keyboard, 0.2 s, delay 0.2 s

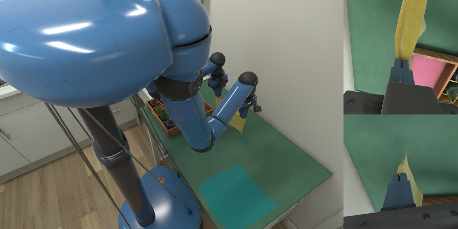R 308 722 680, 12 99 7, -86 14 -48, 2. L 212 721 851, 13 99 6, -86 14 -49, 2. Base. Camera 920, -5 71 70, 100 7 0

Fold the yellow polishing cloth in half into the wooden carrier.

R> a16 w22 L> a16 r1 w21 z2
